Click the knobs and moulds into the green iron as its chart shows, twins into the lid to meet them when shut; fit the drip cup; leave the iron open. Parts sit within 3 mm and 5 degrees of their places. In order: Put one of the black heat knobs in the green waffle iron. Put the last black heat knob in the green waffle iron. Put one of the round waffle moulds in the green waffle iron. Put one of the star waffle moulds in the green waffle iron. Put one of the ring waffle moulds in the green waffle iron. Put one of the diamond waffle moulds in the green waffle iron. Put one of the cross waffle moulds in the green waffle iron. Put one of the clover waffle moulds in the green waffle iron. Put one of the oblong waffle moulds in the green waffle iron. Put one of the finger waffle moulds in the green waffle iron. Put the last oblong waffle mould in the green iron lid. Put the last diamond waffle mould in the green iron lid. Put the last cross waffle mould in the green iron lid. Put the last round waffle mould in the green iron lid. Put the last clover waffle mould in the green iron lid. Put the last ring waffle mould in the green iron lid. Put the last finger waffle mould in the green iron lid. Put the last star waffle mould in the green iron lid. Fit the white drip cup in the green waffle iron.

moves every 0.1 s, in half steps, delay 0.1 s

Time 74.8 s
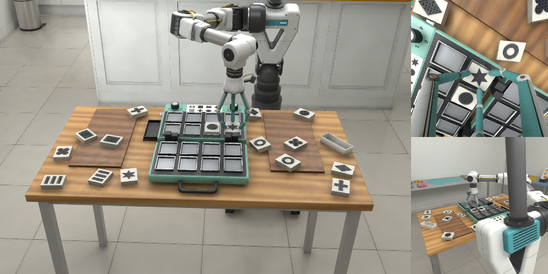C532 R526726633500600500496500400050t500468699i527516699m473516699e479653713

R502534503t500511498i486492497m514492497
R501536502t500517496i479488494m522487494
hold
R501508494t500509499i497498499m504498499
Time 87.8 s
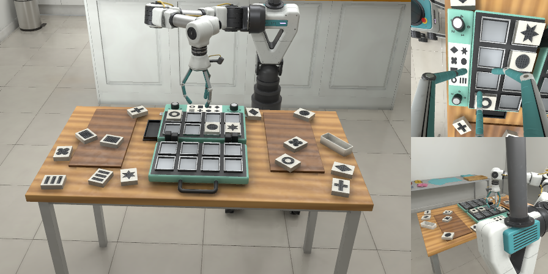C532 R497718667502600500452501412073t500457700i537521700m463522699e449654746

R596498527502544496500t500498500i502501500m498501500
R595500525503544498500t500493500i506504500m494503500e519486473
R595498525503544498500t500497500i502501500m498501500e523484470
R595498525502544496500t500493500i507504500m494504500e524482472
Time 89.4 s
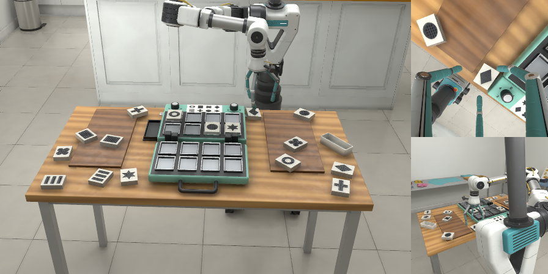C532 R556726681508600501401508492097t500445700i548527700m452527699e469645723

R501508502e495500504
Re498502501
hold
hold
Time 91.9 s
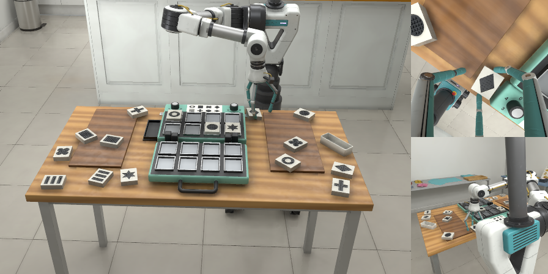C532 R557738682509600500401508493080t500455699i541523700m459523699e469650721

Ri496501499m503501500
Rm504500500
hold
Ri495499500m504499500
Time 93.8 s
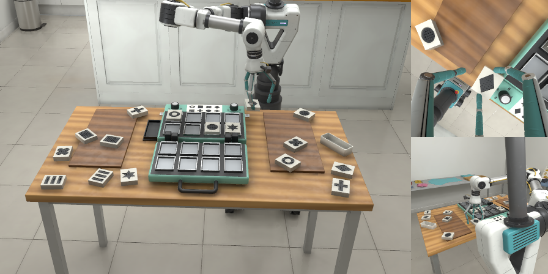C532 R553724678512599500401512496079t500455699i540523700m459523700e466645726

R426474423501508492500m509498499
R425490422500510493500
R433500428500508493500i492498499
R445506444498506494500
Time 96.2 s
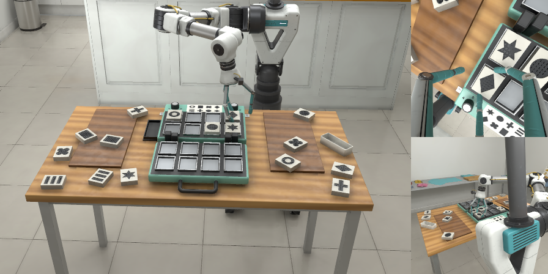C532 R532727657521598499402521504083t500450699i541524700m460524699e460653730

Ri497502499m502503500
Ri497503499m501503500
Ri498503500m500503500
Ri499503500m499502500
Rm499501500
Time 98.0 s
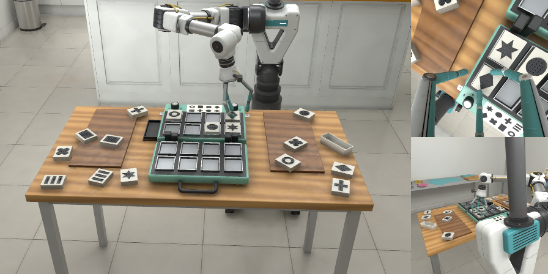C532 R531725657521598499402521504062t500462699i532519699m468518699e460652730

R501538502i502501501m499501501
R504540502
R504536502t500498500i505504502m497505502
R504512502i506506502m496506503
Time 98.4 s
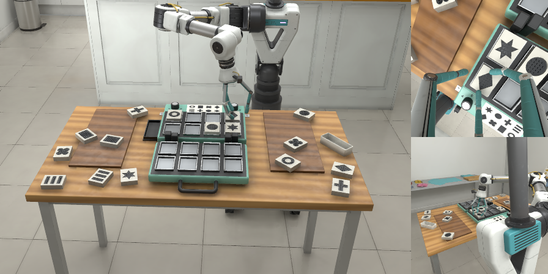C532 R531726657520598498402520504061t500461700i532516698m467516697e460653730

R504490502502500499500i506507503m496507504
R504484502t500499500i507507503m495508504
Ri507507503m494508503
Ri504503501
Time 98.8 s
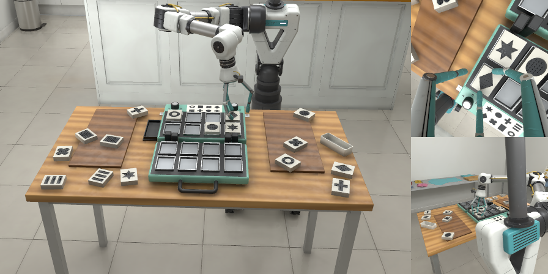C532 R531725657520598499402520504071t500459700i537522700m464522701e460652730

Ri498498499m499500500
Rm502496499
Ri497497499
Rm502497499
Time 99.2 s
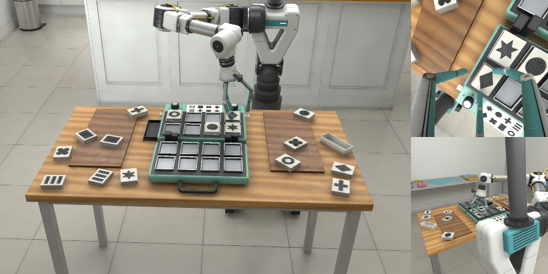C532 R531724657521598499402521504071t500459700i537522700m463522701e460652730

R500490503m501499499
R494476505
R470468510498496501500t500499500m499500500
R439468519498490504500e474496535
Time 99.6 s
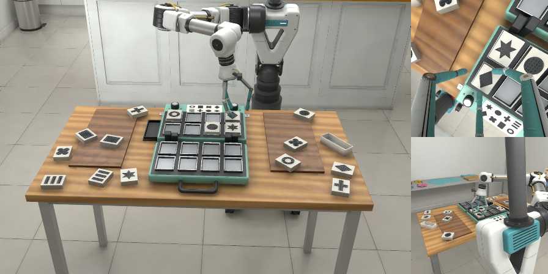C532 R530722657521598499402521504069t500459700i536521700m465520699e459652731

R412474527498484507500t500499500i501500500m499501500e464502548
R396482532498482507500t500499500e458510557
R387488533498480507500t500499500i501501500m499501500e456518561
R384492533498480507500t500499500i501501500e459518562
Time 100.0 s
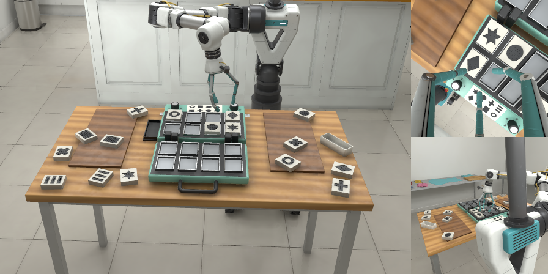C532 R514718662518598499402518494071t500458700i536521700m464521700e453652739

R383496534499480508500t500498500i502501500m498501500e462518562
R384498533497480510500
R384498533497480510500
R386498535499480508500t500499500i501501500
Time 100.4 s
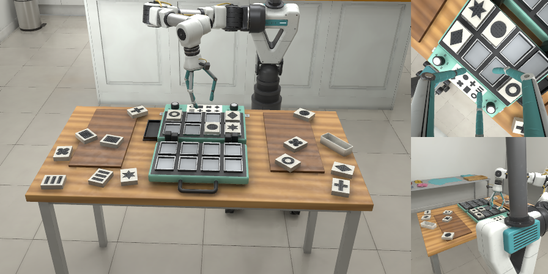C532 R492718667514599499403513481075t500456700i538522700m462522700e446655751

R384498533499482508500t500499500i501501500m499501500
R384498533499482508500t500499500
R384496533499480508500
R384496533499480508500
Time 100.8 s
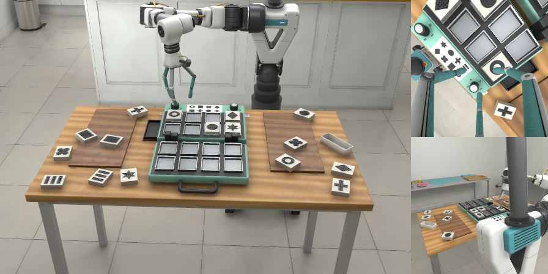C532 R471718673509600499405509470077t500455700i539522700m461523700e441659761

R384500533499480508500
R384502536499480508500e488514540
R386508535499480508500e488512537
R389514532500482510500
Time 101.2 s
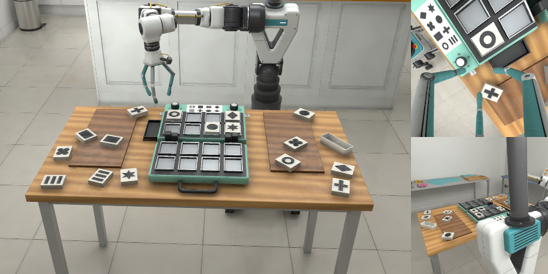C532 R449718679505600500409505458077t500455700i539522700m461523700e439663769

R405528527502484509500
R430536521500486507500
R460538513499488506500
R483530508
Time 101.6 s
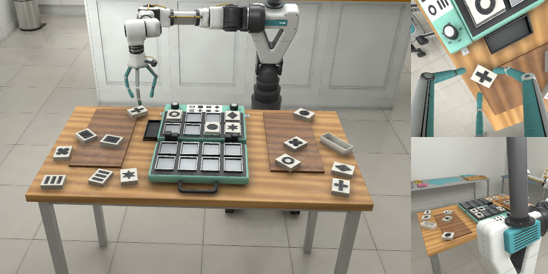C532 R432724684501600500414501449077t500455700i539522700m461523700e437665775

R497520502
R504510502
hold
hold
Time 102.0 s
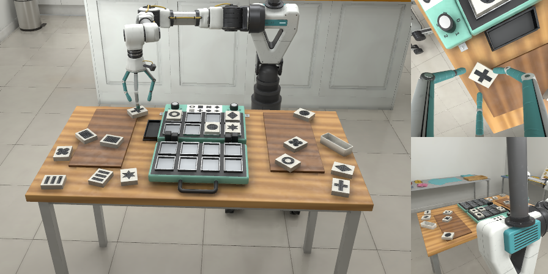C532 R431728684500600500415500447077t500455700i539522700m461523700e437667776

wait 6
R503516500
R503538498t500502500i498499500m502499500
R502550499t500505499i494496499m506496499
R503546500500502500500t500502500i499499500m501499500
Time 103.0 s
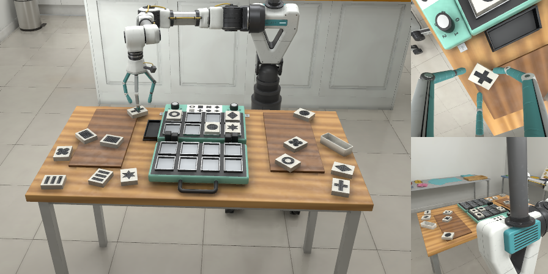C532 R431731684500600500415500447076t500455700i539522700m461523700e437667776

R501528502
hold
hold
R502498503t500503500i497499500m503498500
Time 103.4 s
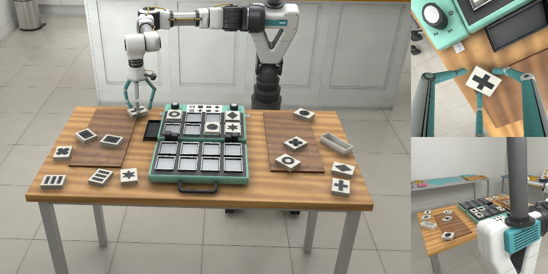C532 R431738684500600500415500448073t500457700i537521700m463521700e437669776

Rt500509500i492496500m507496500
R504498502t500502500i497498500m503498500
Rt500507498i490494498m510494498
Rt500512497i483490496m517491496
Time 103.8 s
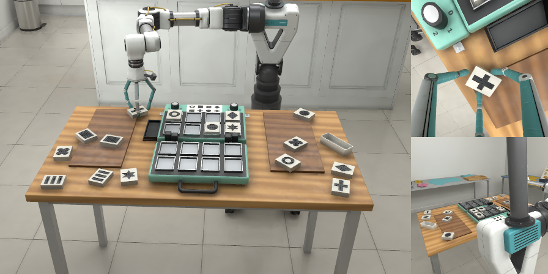C532 R431738684500600500415500448063t500463700i533519700m466519700e437669776

Rt500516496i478488494m522488494
Rt500511498
hold
hold
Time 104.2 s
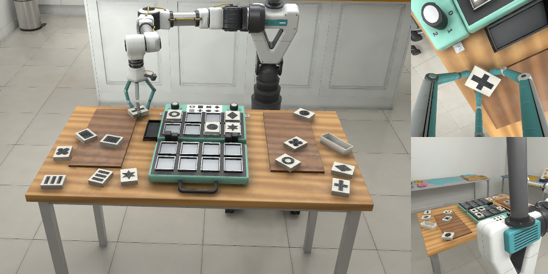C532 R431738684500600500415500448055t500469698i532516699m468516699e437669776

Ri479491495m521491495
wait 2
R501480502500498500500
R504462499500496500500
R516434491500486500500
R529418483498474501500
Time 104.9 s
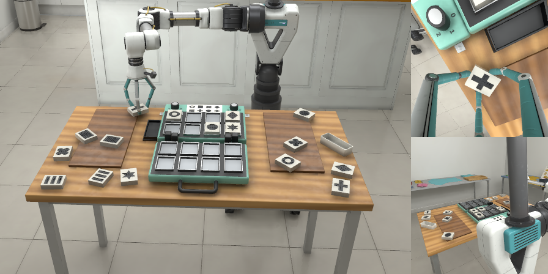C532 R431734683500600500416500447055t500469698i532516699m468516699e437668776

R550416464500464503500e509466456
R568426451501460502500i478492495m522492495
R583444437501458502500
R592464432500458500500
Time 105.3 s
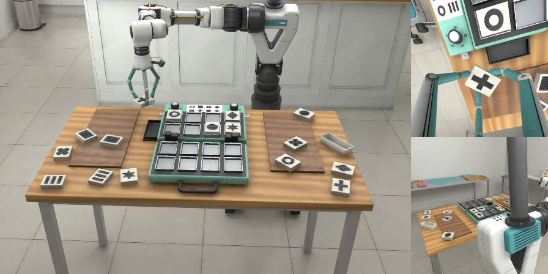C532 R440721676500600500429500429055t500469698i532516699m468516699e439663769

R597480429500458500500
R598488427499460498500
R597492426499460498500
R597494429500458500500e542480420
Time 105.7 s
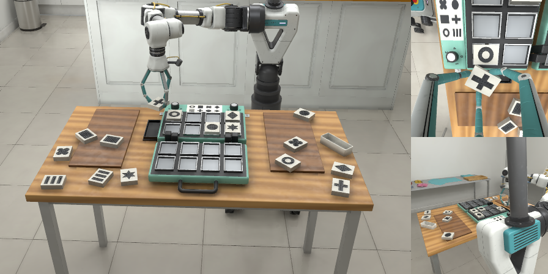C532 R457718663500600500450500414055t500470698i532516699m468516699e444658755

R597496429500458500500e548478418
R597500429498458501500e550482421
R594502428498460501500e555490420
R591506431497462500500e556496422
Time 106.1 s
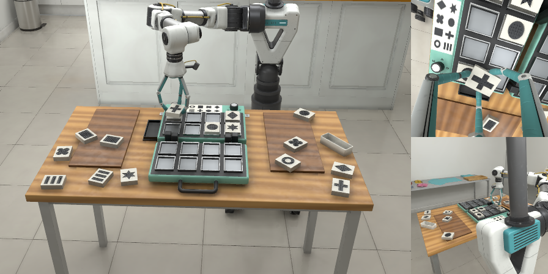C532 R474718649500600501474500403055t500470698i532516699m468516699e452654741

R577510443499466498500e550502434
R558518461500472500500t500509498i478493495m523493495e540506450
R534516479
R515514493
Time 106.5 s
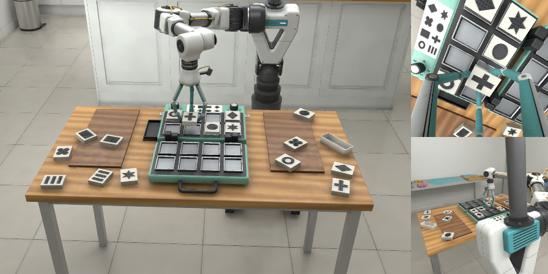C532 R487721639500600501494501400055t500470698i532516699m468517699e461653729

R503510500497498500500
R500506503
hold
R501498502
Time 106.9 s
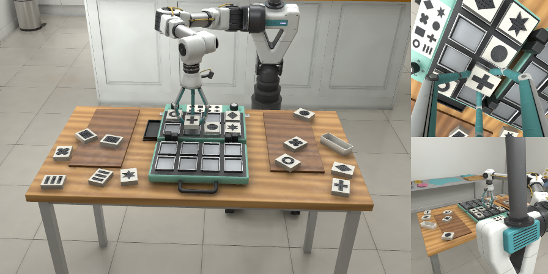C532 R487724638500600500496500400055t500470698i532516699m468517699e462654728

Ri477493495
hold
hold
R503508500500504500500
R503518498
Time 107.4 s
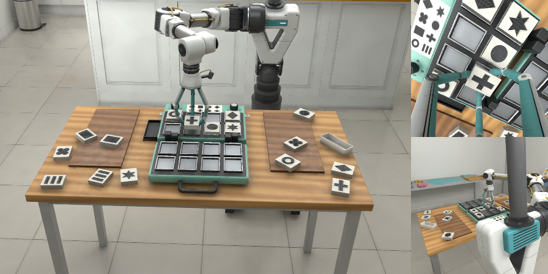C532 R487724638500600500496500400055t500470698i532517699m468517699e461655728

R503524498500504500500
R503520500
R504512502
R502506503t500506499i482495496m518494496
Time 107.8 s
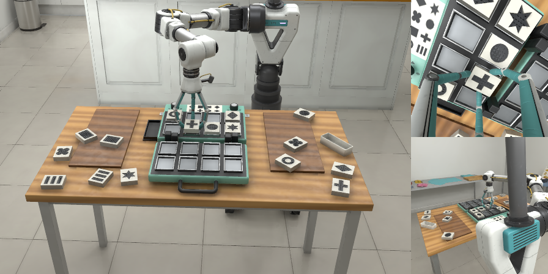C532 R487728638500600500494500400055t500470698i532517699m468517699e462656727

Rt500502500i494498499m506498499
R501498502t500499500i501500500m499500500
Rt500499500i501501500m499501500
Rt500498500i501501500m499501500
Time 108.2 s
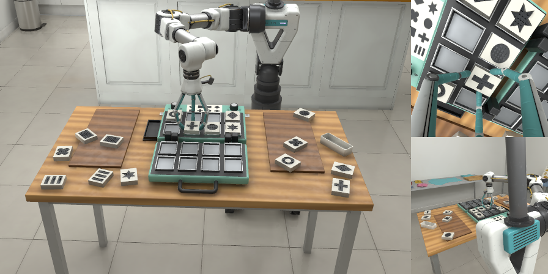C532 R487729638500600500494500400057t500469698i533517699m467518699e461657727

Rt500498500i501501500m498501500
Rt500493500i504503500m496503500
Rt500493501i503503500m497503500
Rt500494501m499502500
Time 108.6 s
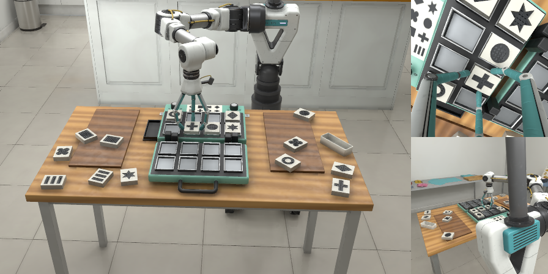C532 R487729637500600500494500400063t500465698i535519699m465519699e461657727

R502496503t500497501i500501500
R502494503
R502486503
R501478502
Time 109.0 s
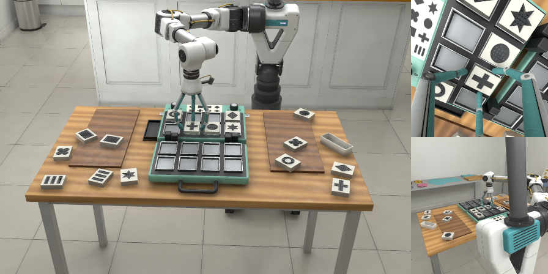C532 R487729638500600500494500400071t500459699i537521699m463521699e461657727

R502474499t500505500i494497500m506497500
R502474496t500502500i498499500m502499500
R502482493t500506500i494497500m505497500
R503490490i496498500m504498500
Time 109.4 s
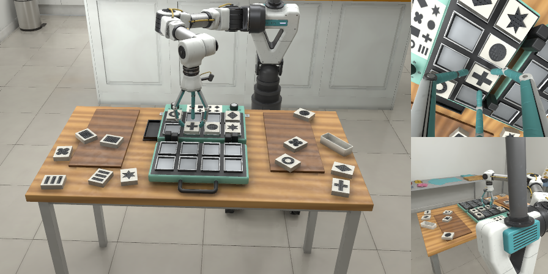C532 R487725637500600500494500400064t500462699i533519699m467519699e462656727

R503498490t500504500i496498500
R502502493t500504500i496498500m504498500
R502510496t500504500i496498500m504498500
R500520500t500502500
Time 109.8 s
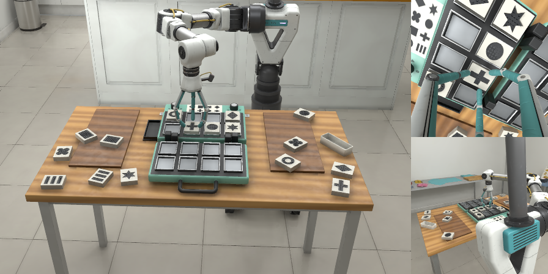C532 R487725635500600500494500400052t500468699i528516699m471517699e464656725

R501528502t500508498i489494497m511494497e502512493
R502532503t500501500i498499500m502499500e500512497
R501536502t500508499i491495498m508495498e500512497
R500530500t500510498i490494498m510494498
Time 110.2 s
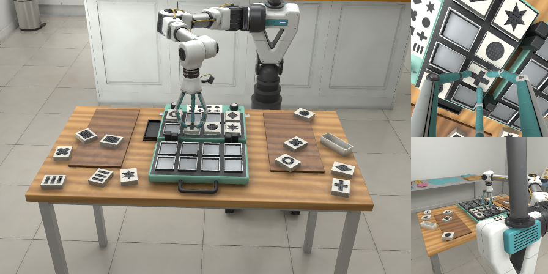C532 R487727635500600499494499400043t500470698i523514698m477514698e464656725

R500510500t500507500i494496499m506496499
R500488497t500500502i503501502m496502502
R500482497t500495502i511506503m488506503
Rm490506502
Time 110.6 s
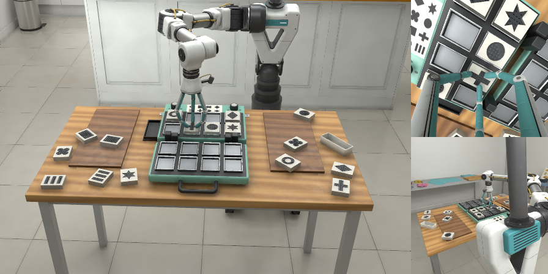C532 R487727635500600501494501400037t500472699i520512698m480512698e464656724

hold
Ri502501500
hold
R502494503
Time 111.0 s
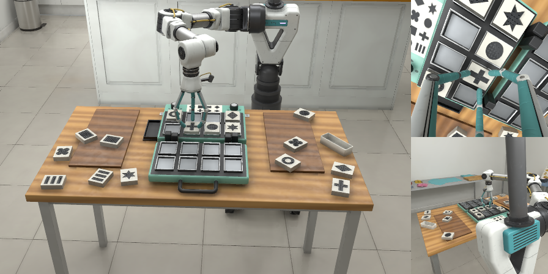C532 R487725635500600500494500400051t500468699i528516699m472516699e464655725

R502482503
R502468503
R501460502
R504460502
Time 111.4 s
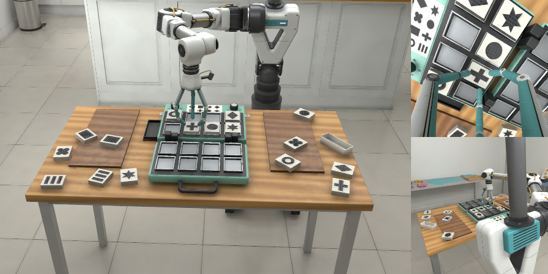C532 R487722635500600500494500400052t500468699i528516699m472516699e464654725

R504470502
hold
hold
hold
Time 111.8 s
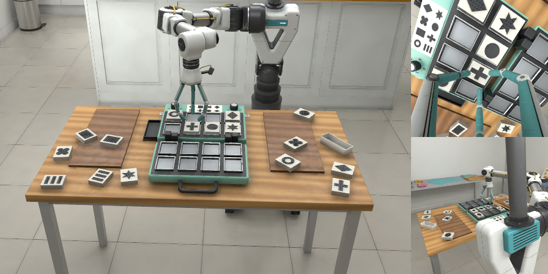C532 R487718635500600500494500400052t500468699i528516699m472516699e464653725

hold
hold
hold
R501498504
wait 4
B502497500
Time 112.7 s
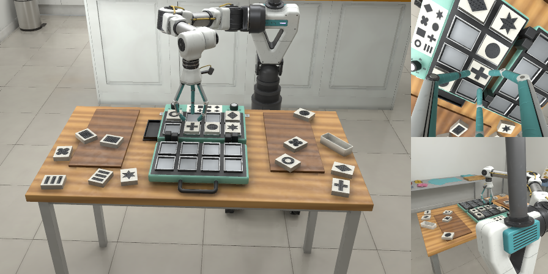C532 R487718635500600500494500400052t500468699i528516699m472516699e464653725

B505490500
R500500500 B509482500
B513474500
B516467500
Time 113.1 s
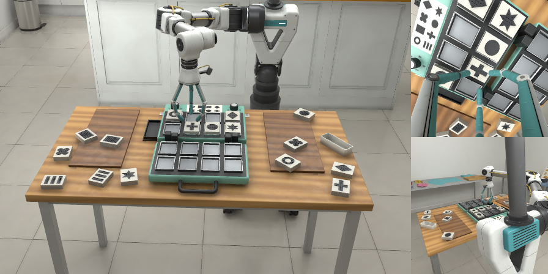C532 R484717633500600500494500400052t500468699i528516699m472516699e460653723

B519461500
B522456500
B525452500
B527448500
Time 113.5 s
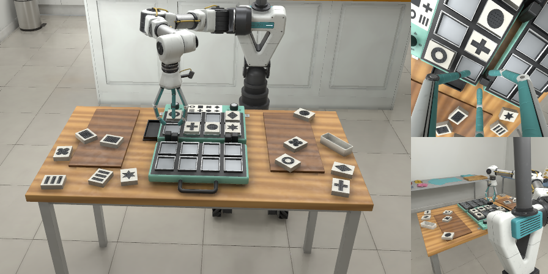C532 R466718626500600500494500400052t500468699i528516699m472516699e443653716

B528444500
B530440500
B531438500
B531437500
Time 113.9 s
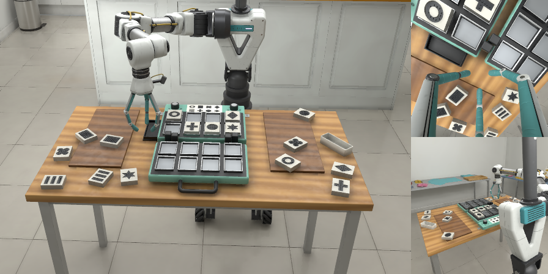C532 R442718615500600500494500400052t500468699i528516699m472516699e418653705

B531437500
B531438500
B531439500
B530442500
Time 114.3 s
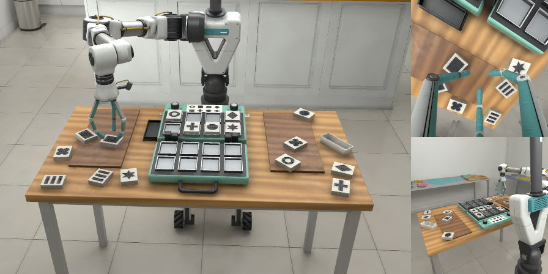C532 R413718602500600500494500400052t500468699i528516699m472516699e390653692

B528445500
B525449500
B523454500
B520460500
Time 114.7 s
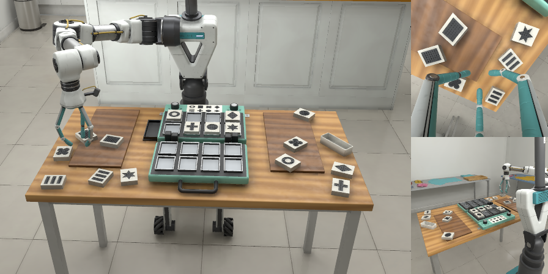C532 R388718591500600500494500400052t500468699i528516699m472516699e366653681

B517465500
B514472500
B511479500
B507486500
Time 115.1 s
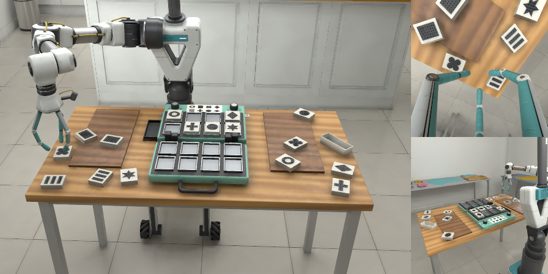C532 R372718584500600500494500400052t500468699i528516699m472516699e350653674

B503493500
hold
hold
hold
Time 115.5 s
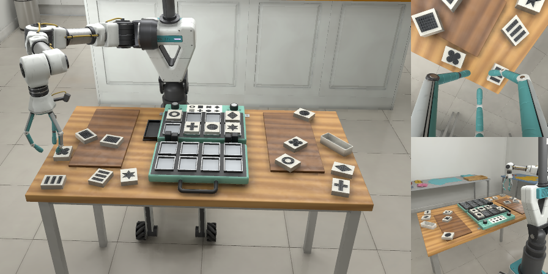C532 R368718582500600500494500400052t500468699i528516699m472516699e346652672

hold
hold
hold
hold
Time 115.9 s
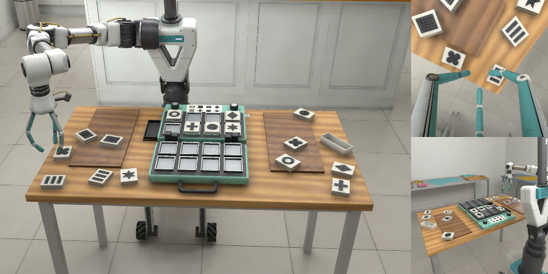C532 R369718582500600500494500400052t500468699i528516699m472516699e346653672

hold
hold
R502498506500494500500t500499500i501500500m499501500
R501498512500486503500t500496500i503501500m497502500
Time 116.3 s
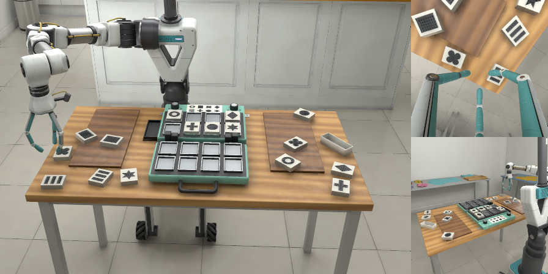C532 R369718582500600500494500400052t500468699i528516699m472516699e346653672

R501496517500476503500i504502500m496502500
R500496523499466506500
R498496527499460506500t500496500i504502500m496502500
R499498528502456506500
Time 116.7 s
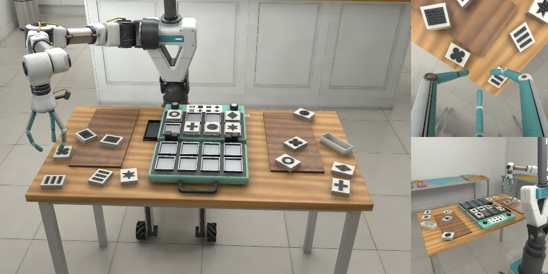C532 R368718585498600499510499401060t500464699i532518699m469518699e344653674

R499498528502456506500t500494500i505503500m495503500
R499498528502456506500t500497500i502502500m497501500
R499498528502454506500t500494500i505503500m495503500e488498514
R500498530502454506500t500497500i503502500m497501500
